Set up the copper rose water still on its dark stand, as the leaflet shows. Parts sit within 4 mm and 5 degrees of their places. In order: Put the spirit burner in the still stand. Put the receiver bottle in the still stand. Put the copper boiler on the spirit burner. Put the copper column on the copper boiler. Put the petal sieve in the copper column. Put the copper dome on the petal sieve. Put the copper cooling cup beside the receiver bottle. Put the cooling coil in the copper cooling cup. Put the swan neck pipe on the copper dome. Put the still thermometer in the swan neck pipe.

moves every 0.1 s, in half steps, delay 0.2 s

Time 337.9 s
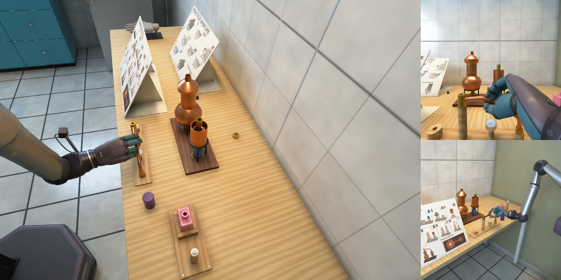C550 R445655377542554573582442496010t515534625i523560625m506559626r490540566l478539560e404561316

Rt500506498i500499499m499497498
Rt501515496i499496498m499493498r500500498l501500498
Rt502522492i498492496m499490496r500500497
Rt502522492i498490496m499490496r500500497l501500497
R499484498m500489495r500500497
R499462498t502520492r500500497l501500497
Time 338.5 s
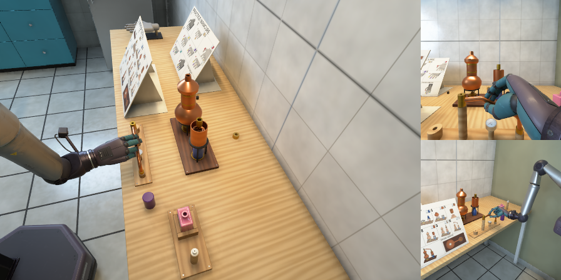C550 R445655377542554573582442496007t515536624i524558625m506558625r490540564l479539558e404561316

R502428499r500500497
R507398501r500500497l500500498
R524384508r500501497l500500498
R549382518
R574392528l500501498
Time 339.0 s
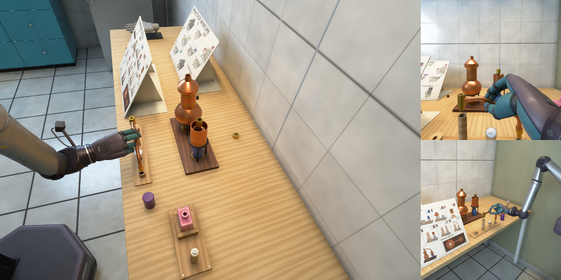C550 R445647378542554573582442496006t515536624i523557625m507558625r490540560l479539554e401553314

R592400537r499501498
R598408541
R604410543
R603412541m498489494r500502499l500501499
R605410542
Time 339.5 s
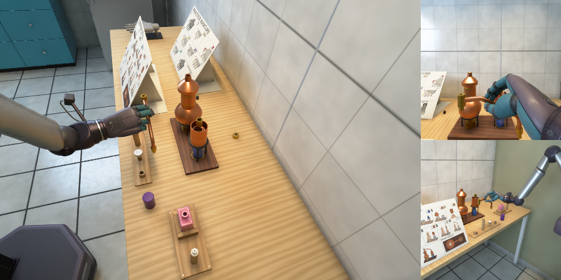C550 R459626384542554573582442496006t515536624i523557625m507558625r490541557l479540552e392539311

R603412541
R600416540
R586426533
R568442524
R546460515
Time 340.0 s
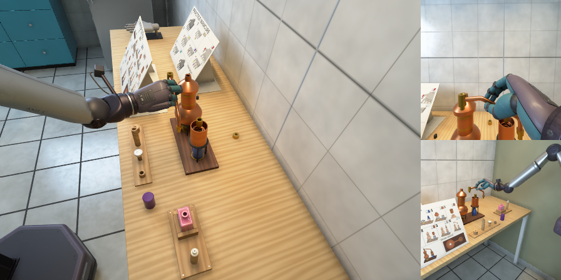C550 R480609392542554573582442496006t515536624i523557625m506557625r490543556l478541551e391537312

R524478508
hold
hold
R499496498
hold
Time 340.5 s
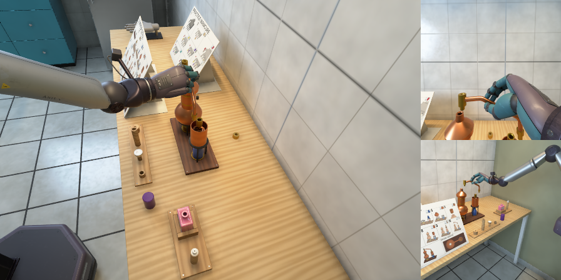C550 R490602396542554573582443496006t515536624i523557625m506557625r490543556l478541551e392539313

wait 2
R508500512501498497500
R514502524502496495500
R517512530502494495500
R513518522
R508522512501496497500
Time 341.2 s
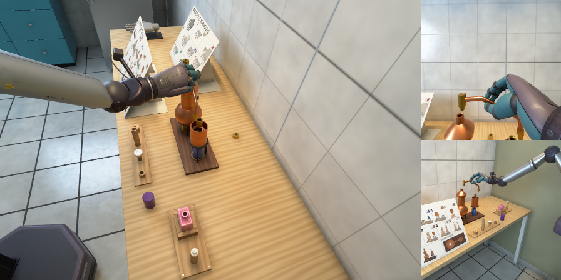C550 R491602398542554573581442496006t515536624i523557625m506557625r490543556l478541551e393540314

R502522504501498497500
R500524500
R499522498
R499522498
R497522499
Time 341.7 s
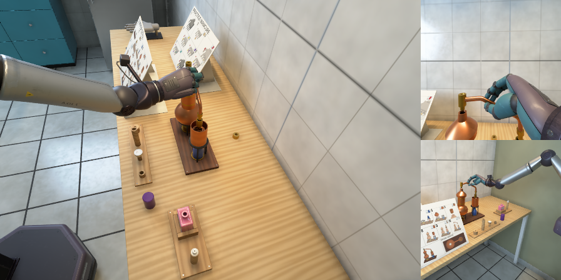C550 R493606401541552574580440498006t515536624i523557625m506557625r490543556l478541551e396546316

R497516499
hold
hold
Rt501520492i499492497m500489494l500501500
hold
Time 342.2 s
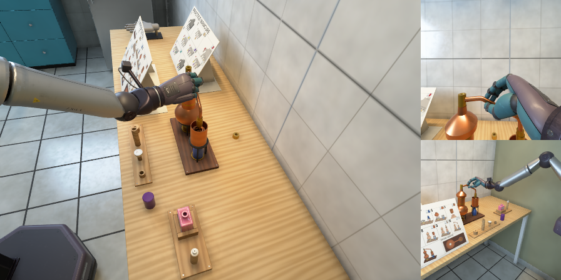C550 R493610402542552574580440498006t515536624i523557625m506557625r490543556l478541551e398548316

hold
R498498496t500510497i499496499m499494498
R496496493t499500500i499500500m499500500l500499500
R487484478t500498500i500502500m500502500
R474472457t500496500i500504500m500504500
R452464430502504504500t500490500i500511500m500510500r500499502l501500501
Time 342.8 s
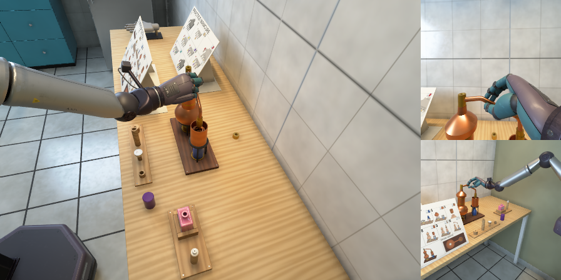C550 R493610401542552574580440498009t515535625i523558625m506558625r490543556l478542551e398548316

R431474414504510509500t500481500i500518500m500519500r500496504l501499505
R413512418508518516500t500485500i500515500r500499505l501499504
R404554432510526524500r500499503
R404586445512532530500t500497500i500503500r500501504l501498503
R404602454513536531500r500501504
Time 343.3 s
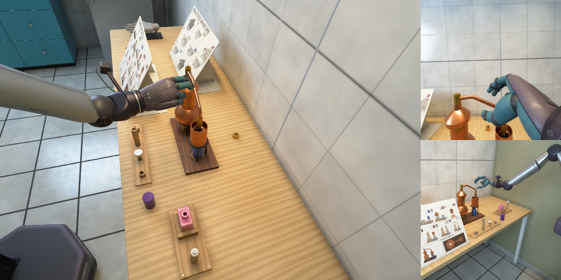C550 R482607388543552573583444491045t515517624i524577625m506577625r490541560l478540555e391537309

R404608456514538533500r500501503l501499503
R404610458512538534500r500500502
R404610458512538534500
R404610458512538534500r500499501l500501501
R404610458514538533500r500499501
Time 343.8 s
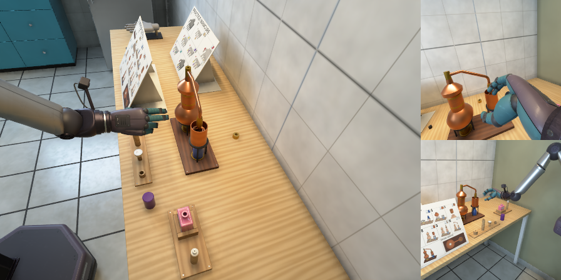C550 R464627379549556567587465466048t515515625i524578625m506579625r490541565l479538558e389535313

R404610460514538533500
R404608460514536533500e524546531
R410602462513534531500
R424584468511528526500
R443564475507522519500
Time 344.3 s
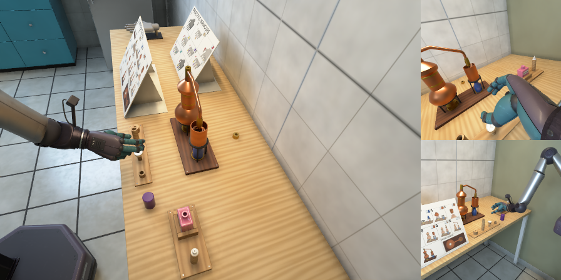C550 R446649371551561560581489442048t515515625i524578625m506579625r490540566l479539559e393542318

R463538485504514512500
R480518492
R491506495
R496502497501500502500
hold
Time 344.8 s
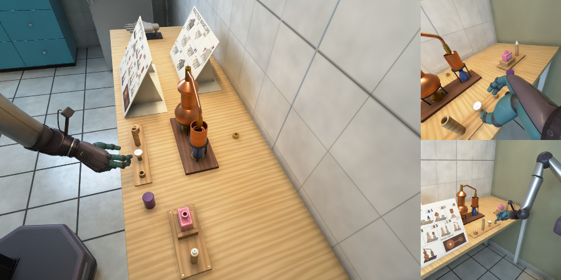C550 R436660367552564556574500432048t515515625i524578625m506579625r490540566l479539559e396549322

hold
hold
Rt500499500i500502501m500499500
Rt500494501i498509502m499490497
Rt500484501i495517501m499472479
Rt500477499i493521498m500468459
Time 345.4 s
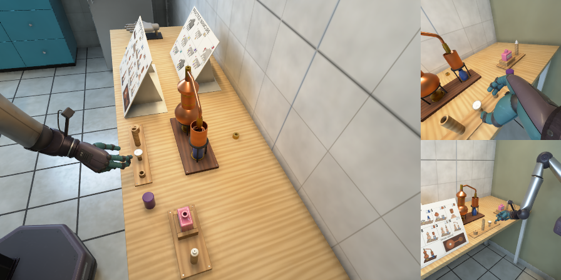C550 R436660367551565556574500432049t515515625i524580626m506578625r490540566l479539559e396549321

Rt500480498i494517497m501479461
Ri496510497m501494473
Rm501498491
Rm500500495
hold
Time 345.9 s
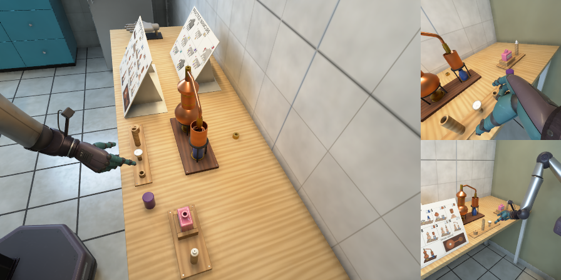C550 R436660367551565556574500432071t515489623i515605624m506544577r490540566l479539559e396549321

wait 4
R505506506t500515501i500483502
R512514514t500516501i500482502
R519522520t500513501i500485501
R520524522t500511500i500488500
R522524522t500502500i500499500
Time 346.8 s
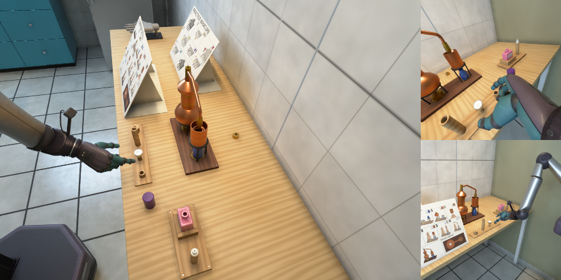C550 R438661368551565556574500432050t515502624i515589625m506544575r490540566l479539559e397550322

R520524523t500508500i500494500m500500499r500500499
R520524523t500504500i500495500r500500501
R520524522t500503500i500496500
R520524522t500503500i500498500
R518522518t500503500m500500501
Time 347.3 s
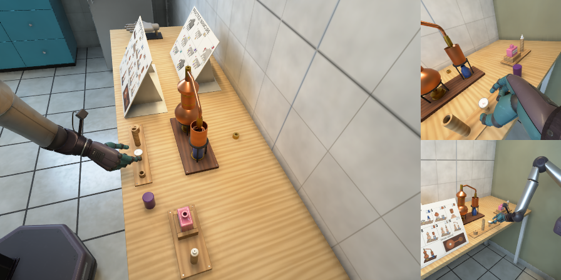C550 R442667373551564556574500432035t515512625i515579626m506544574r490540566l479539559e399556325

R512514512t500503500
Rt501506499i501492499m500500499r500500498
Rt500500499i500499500m500499500r500500499
Rt500499500i500502500m500499500
Rt500498500m500500501
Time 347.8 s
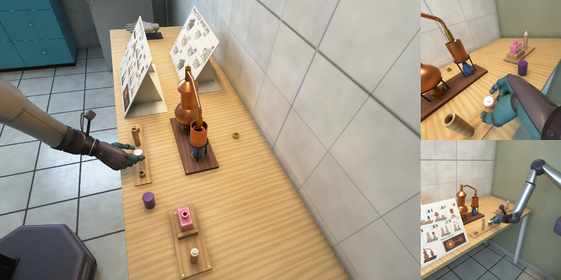C550 R445670376551565556574500432028t515517624i516575625m506544574r490540566l479539559e400560327

hold
hold
Rt500505500i500495500
hold
Rt500505500i500495500
Rt500504500i500495500
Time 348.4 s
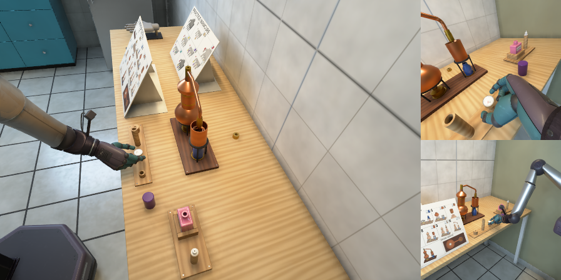C550 R445670376551565556574500432027t515517624i515576625m506543575r490540566l479539559e400560327

Rt500503500i500495500
Rt500503500i500495500
Rt500503500i500495500
Rt500504500i500495500
Ri500495500
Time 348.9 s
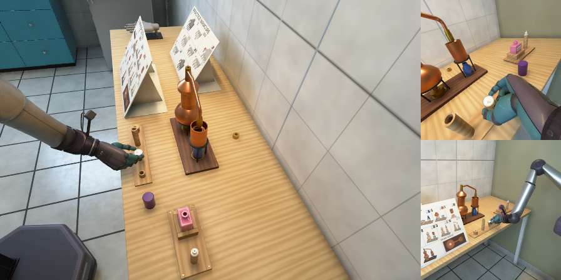C550 R445670376551565556574500432018t515523624i516569626m506543575r490540566l479539559e400560327

Rt500499500i500499499
Rt500504499i500494498m500500499
Rt500510498i501489497m500500497r500500497l500500498
R497496499t501515496i502486496
R497476499t501514497m500500497r500500497l501500497
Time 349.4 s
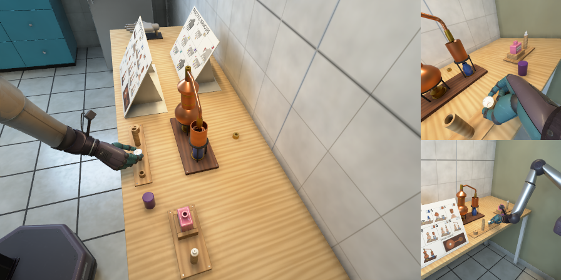C550 R445670376551565556574500432015t515524624i515566625m506544574r490540566l479539559e400560327

R500450500i502486496m500500497r500500497
R504416504m500500497l501501498
R513394509m500500497r500500497l500500498
R531384523m500500497l500500498
R546384535m500500497r500500497l500500498
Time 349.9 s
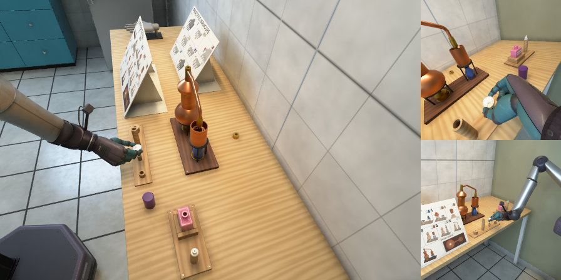C550 R445662377551565556574500432014t515525624i516565625m506544569r491540561l479540555e398555326

R559386547
R563388551i502487496m500500497r499501498l500501498
R566388552
R566388552
R568388551m500501498r500501499l500501499
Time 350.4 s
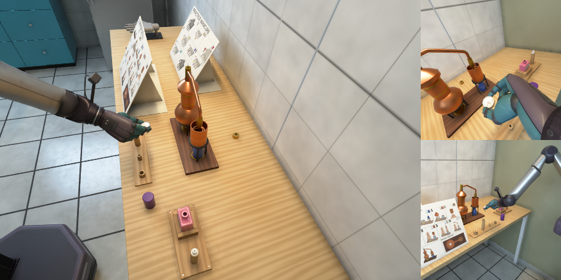C550 R456640384551565556574500432014t515525624i516565625m506544565r490541557l479540552e390540322

R568388551
R568388551501500497500
R566388552t502514496r500502499
R565388550
R565388550
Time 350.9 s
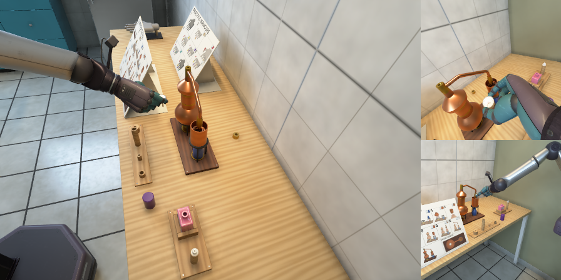C550 R470618395552564556574500432015t515525624i516565625m506545562r490542556l478542551e386535322

R564394549
R560400544
R546418535
R535438525
R519462515
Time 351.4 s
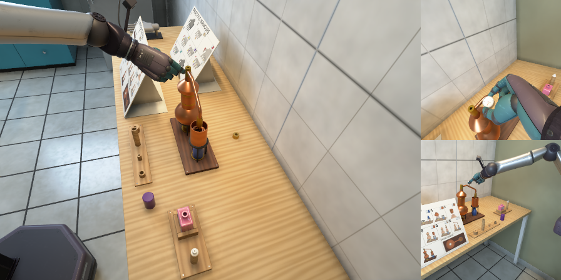C550 R483598406552564556574500432014t515526624i516565625m506545562r490543556l478542551e387537325

R510478506
hold
hold
hold
hold
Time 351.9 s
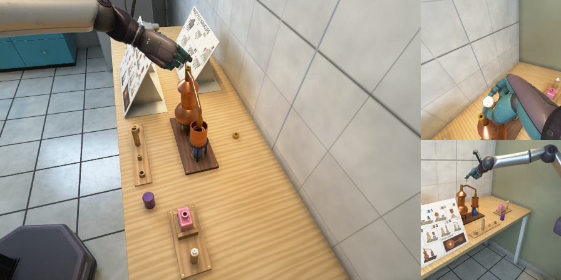C550 R486591408552564556574500432014t515526624i516565625m506545562r490543556l478542551e388539327

hold
R501500515501500502500
R505502533501498506500
R509506549502498508500
R509512549502498508500
R504518536
R501522520
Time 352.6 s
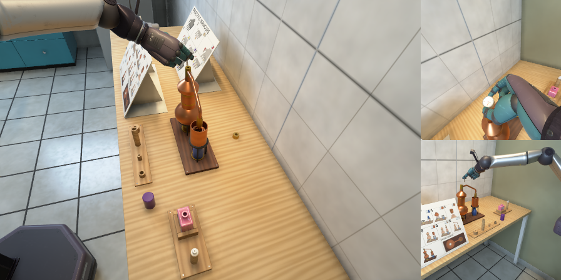C550 R487592414550565557574502433014t515526624i516565625m506545562r490543556l478542551e389543330

R499522507
R498524501
R499524498
R497526499
R499526498
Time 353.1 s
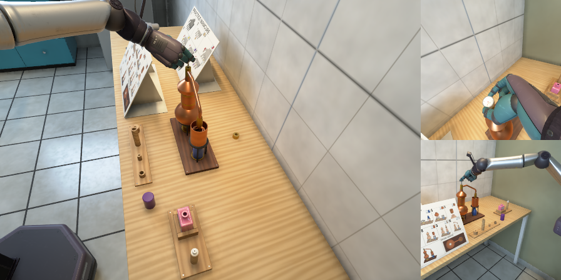C550 R488597418548566557574504433014t515526624i516565625m506545562r490543556l478542551e391548334

R499524498
R499516498
hold
hold
hold
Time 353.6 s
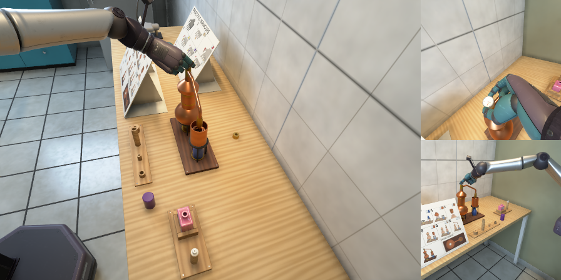C550 R488602418548566557574504433014t516526624i516565625m506545562r490543556l478542551e392550334

Rt500507499i500493499
R496498497t499500500i500499500
Rt500498500i500502500
Rt500496500i501504500
Rt500490500i500512500m500499503r500499502l500499501
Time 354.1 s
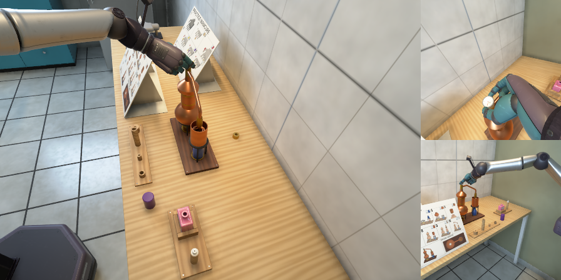C550 R488602418548566558574504433016t516524624i515566626m506545562r490543556l478542551e392550334

Rt500485500i500518500m500499507r500496503l501497503
Rt500489500i500513500m500499509r500498506l501498505
Ri500506500r500499504l500499503
Rm500500505r500500503l500500502
Rr500500502l500500502
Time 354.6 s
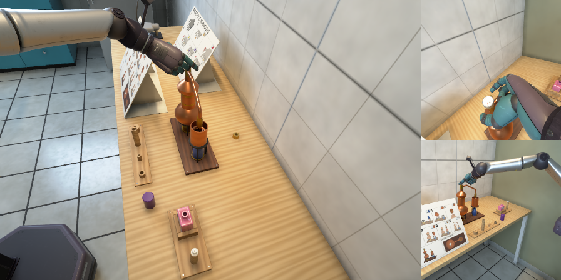C550 R488602418548566558574504433039t515510624i516584626m506543570r490540560l479539555e392550334

Rr500500502
Rr500500502
R490488489r500500502l501500502
R479472475r500500502
R462450454r500500502l500500502
R444434432l500500501
